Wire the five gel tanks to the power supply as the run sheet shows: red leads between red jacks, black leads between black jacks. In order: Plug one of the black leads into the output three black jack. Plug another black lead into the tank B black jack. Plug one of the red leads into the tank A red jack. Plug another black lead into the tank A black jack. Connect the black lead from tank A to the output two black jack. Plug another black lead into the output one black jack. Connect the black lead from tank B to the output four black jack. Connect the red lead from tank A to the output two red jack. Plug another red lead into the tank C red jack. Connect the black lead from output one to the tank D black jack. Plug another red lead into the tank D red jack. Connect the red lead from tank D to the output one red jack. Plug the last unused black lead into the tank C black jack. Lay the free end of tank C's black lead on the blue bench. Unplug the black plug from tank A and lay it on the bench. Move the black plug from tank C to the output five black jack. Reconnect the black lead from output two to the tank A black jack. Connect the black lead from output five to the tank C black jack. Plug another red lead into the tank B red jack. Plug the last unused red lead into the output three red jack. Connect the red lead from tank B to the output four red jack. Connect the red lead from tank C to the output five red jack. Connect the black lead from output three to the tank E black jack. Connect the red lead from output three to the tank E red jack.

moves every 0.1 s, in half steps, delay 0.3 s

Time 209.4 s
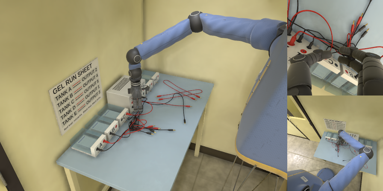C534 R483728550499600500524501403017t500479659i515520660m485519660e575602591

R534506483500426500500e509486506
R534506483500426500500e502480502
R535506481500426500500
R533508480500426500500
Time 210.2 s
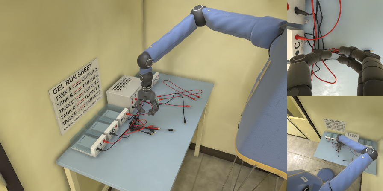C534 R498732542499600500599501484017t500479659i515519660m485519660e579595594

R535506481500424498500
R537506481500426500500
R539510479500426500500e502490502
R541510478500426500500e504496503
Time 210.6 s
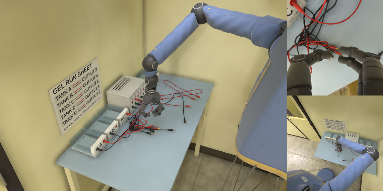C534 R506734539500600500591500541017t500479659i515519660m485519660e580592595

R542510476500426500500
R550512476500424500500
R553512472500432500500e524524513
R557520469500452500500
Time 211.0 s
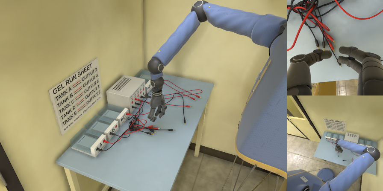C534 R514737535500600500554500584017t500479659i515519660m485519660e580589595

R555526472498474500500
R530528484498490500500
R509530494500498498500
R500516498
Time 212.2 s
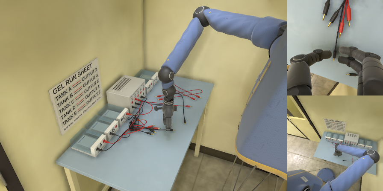C534 R530747527500600500502500600017t500479659i515519660m485519660e584597597

R503540496e510548500
R500530498e520550504
R500514498500500500500e519534506
Re509512504
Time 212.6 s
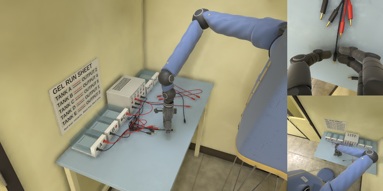C534 R530752527500600500505500600017t500479659i515519660m485519660e583601596

hold
hold
hold
R500498498
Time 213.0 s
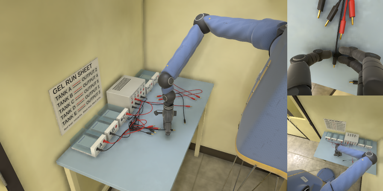C534 R530756527500600500505500600017t500479659i515519660m485519660e586608597

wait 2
Rt500504500i500496500m500496500
Rt500505500i500495500m500495500
Rt500505500i500495500
Rt500504500i500495500m500495500
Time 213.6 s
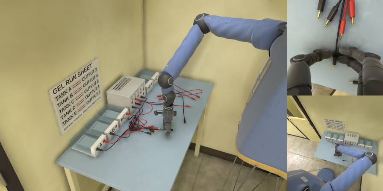C534 R530756527500600500505500600017t500480659i515519660m485519660e586608597

Rt500504500i500495500m500495500
Ri500495500m500495500
Rt500498500i500495500m500501500
Rt500498499i500494499
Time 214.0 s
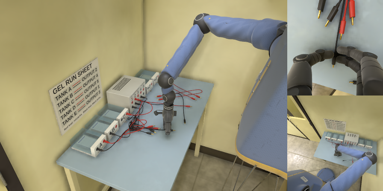C534 R530756527500600500505500600005t500485659i515513660m485513660e586608597

Ri500494499
Rt500501499i500498499m500499499
Rt500503499m500498499
Rt500504499i500500499m500497499
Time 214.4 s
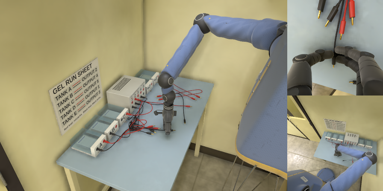C534 R530756527500600500505500600003t500484659i515507660m485513660e586608597

R503494496
R500482498
R500468498i500498499m500497499
R500460498
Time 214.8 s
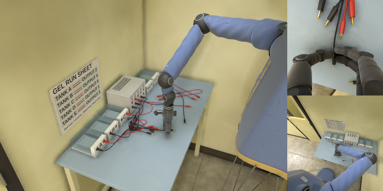C534 R530756527500600500505500600001t500486659i515507660m485513660e586608597

R501460496t500503499
R500472498t500503498
Rm500497499
Rt500503498
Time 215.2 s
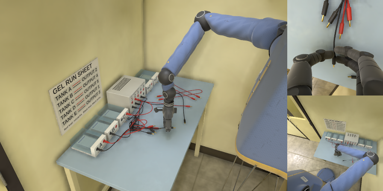C534 R530749527499600500505500600001t500486659i515507660m485512660e587604598

Ri500497499
hold
Rt500503498m500496498
Rt500504498
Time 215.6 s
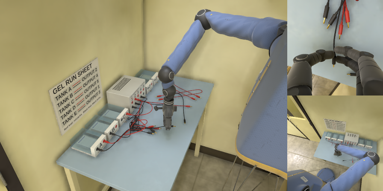C534 R530747527500600500505500600000t500487658i515506660m485513660e587602598

R502494500500502500500
R503480513500512500500i500497498
R503470525500528500500t500503499i500498499
R501470525500552500500
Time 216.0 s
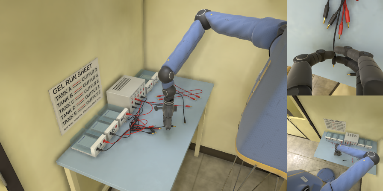C534 R530747527500600500505500600000t500487658i515506660m485512660e587602598

R501476523500570500500e530498512
R500480520500576500500e525498509
R496482518500576500500
R496486518500576498500
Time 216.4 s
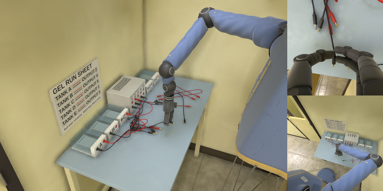C534 R530742533500600500535500594000t500487659i515506660m485512660e593600601

R496488518502576498500i500498499
R494488517502576500500
R497492516500576500500t500503498e519508506
R495492515500576500500t500504498i500499499m500496499e517508506
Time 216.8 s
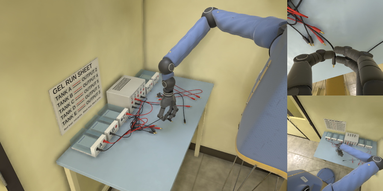C534 R529739537500600500581500558000t500487659i515505660m485512660e598601603

R493492515502576500500i500499499e515510505
R493494515502576500500t500505497i500498499e512514502
R493496515500576500500t500506497m500495498e514514503
R493496515500576500500i500498499e514514503
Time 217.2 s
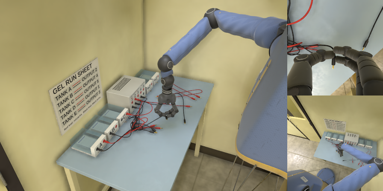C534 R528737542500600500600500503000t500487659i515503659m485511660e602602604

R491496514500576500500e514516503
R493498513500576500500e512512502
R493496513500576500500
R491496513500576500500i500498499m500494497
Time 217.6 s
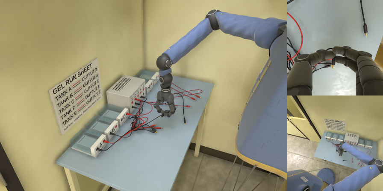C534 R526737546500600500584500446000t500488659i515502658m485511660e604605605

R491498513502578498500
R493498515502578498500
R491498513500576500500e510510502
R493498513500576500500e510510502
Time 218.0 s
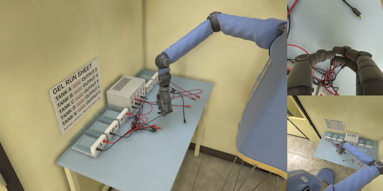C534 R524737549500600500540500408000t500488659i515502658m485511660e606608605

R491496514502576500500e510512502
R491496514502576500500e510512502
R493496515500576500500e506512499
R493498515500576500500e508514500
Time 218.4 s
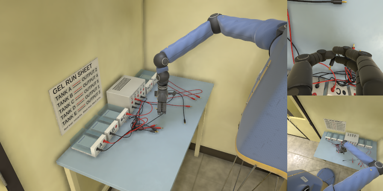C534 R522737553500600500481500402000t500489659i515502658m485510660e608610605

R491498514500576500500e508516500
R491496516502576500500e506516499
R492496519502576500500e506514499
R494498519500576500500e504492503
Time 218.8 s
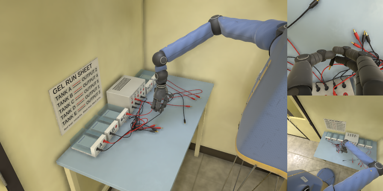C534 R520737557500600500430500429000t500489659i515502658m485510660e609613605

R492498521500576500500e497478504
R491496523500576500500e504492503
R494496527502572500500e512508502
R498498540502558500500e518508504
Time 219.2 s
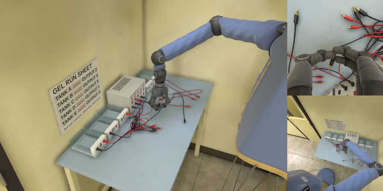C534 R518737562500600500402500481000t500489659i515502658m485510660e610614605

R497498553500542500500
R499500563500520500500
R504500570
R506500573
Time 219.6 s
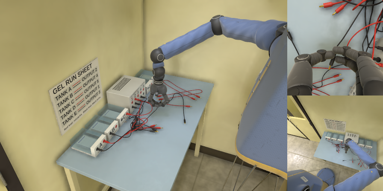C534 R517737570500600500405500530000t500489659i515502658m485510660e611613606

R505500566
R503498554
R504498540e506496501
R504498521e504496501
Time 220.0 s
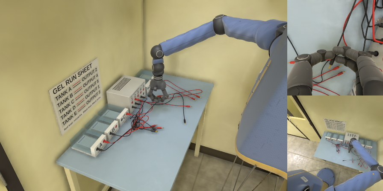C534 R517738586500600500406500535000t500489659i515502658m485511660e616613607

Re502500500
hold
hold
hold
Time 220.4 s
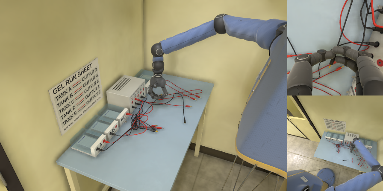C534 R518738593500600500406500535000t500489659i515502658m485511660e618612607

R506496509500506500500
R510496522500512500500
R511498527502516500500
R513498527502516500500
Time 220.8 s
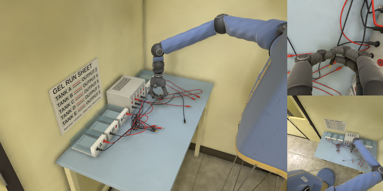C534 R518738593500600500406500535000t500489659i515502658m485511660e618612608

R514498529500512500500
R516498532500508500500
R516498532
R514498531e502494502
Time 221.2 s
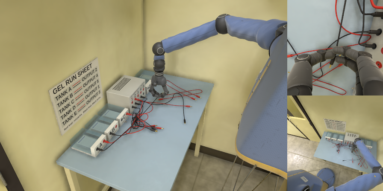C534 R520738600500600500411500546000t500489659i515502658m485511660e621612608

R514498531
R514498533
R514496531
R513496527
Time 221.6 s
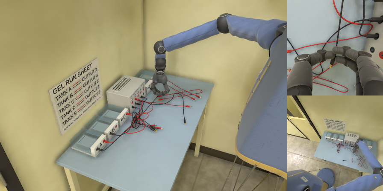C534 R522739607500600500412500548000t500489659i515502658m485511660e623611609

R509496518
hold
hold
hold
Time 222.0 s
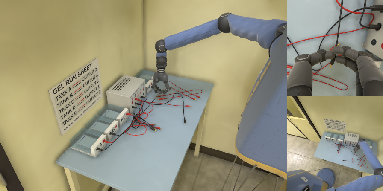C534 R524739613500600500412500548000t500489659i515502658m485511660e625611609

R504496499
hold
hold
hold
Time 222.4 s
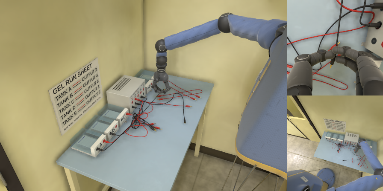C534 R524739613500600500412500548000t500489659i515502658m485511660e625611609

hold
hold
hold
hold
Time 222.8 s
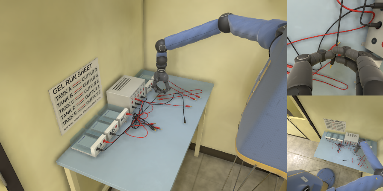C534 R524739613500600500412500548000t500489659i515502658m485511660e625611609

hold
R504496501t500507496i500498499m500493497
R505496505i500497499
R507496507t500508495m500492496
R508496510
R508496512i500497499
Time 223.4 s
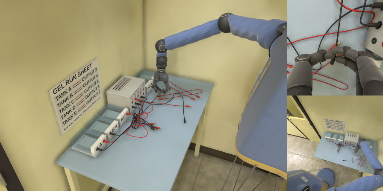C534 R524739614500600500412500548000t500489659i515501658m485511660e625611609

R508496512
R510498512
R509498514
R509496514
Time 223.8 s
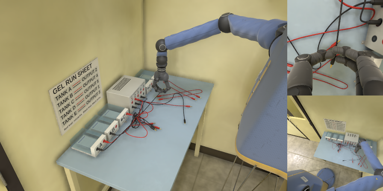C534 R525739615500600500412500548000t500489659i515501658m485511660e626611609

R501496494
hold
hold
hold
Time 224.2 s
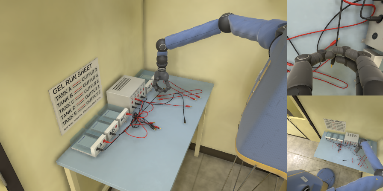C534 R525739617499600500412500548000t500489659i515501658m485511661e626611609

R504496499
hold
hold
hold
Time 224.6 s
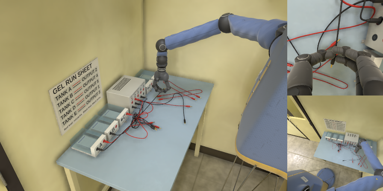C534 R525739616499600500412500548000t500489659i515501658m485511660e626611609

hold
hold
hold
hold
hold
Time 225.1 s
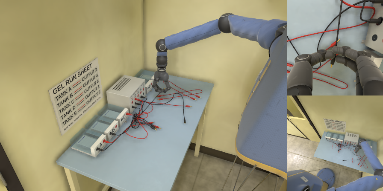C534 R525739616500600500412500548000t500489659i515501658m485511660e626611609

hold
R506496501
R505496503
R505496505
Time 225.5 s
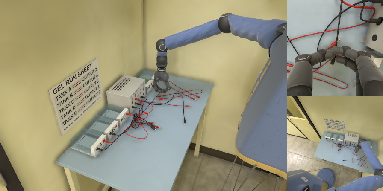C534 R525739616500600500412500548000t500489659i515501658m485511660e626611609

R507496506
R507498506
R507498506
R507498507
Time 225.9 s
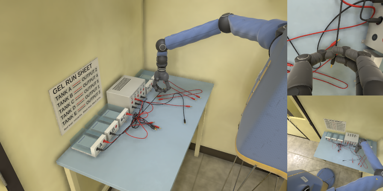C534 R525739616499600500412500548000t500489659i515501658m485511660e626611609

R507496507
R509496508
hold
R509498508
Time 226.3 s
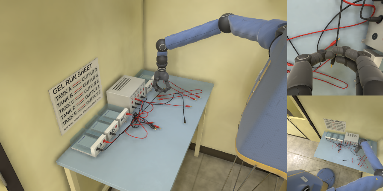C534 R525739617499600500412500548000t500489659i515501658m485511660e626611609

hold
R509498508
R509498508
R501496496
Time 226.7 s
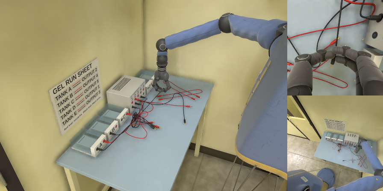C534 R525739618499600500412499548000t500489659i515501658m485511661e627611609

R503496495
hold
hold
hold
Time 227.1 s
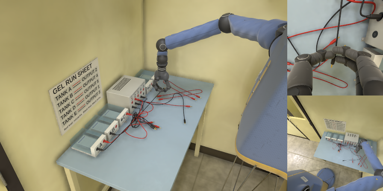C534 R525739618499600500412499548000t500489659i515501658m485511660e626611609

hold
R501490478
R494484452
R486478428
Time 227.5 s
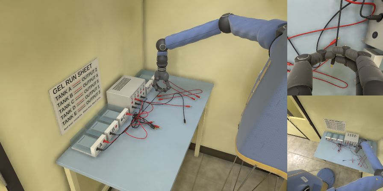C534 R525739618499600500412499548000t500489659i515501658m485511661e627611609

R480474410t500507496i500498499m500493497
R475474401t500506496e464496495
R471476400
R467478401i500498499
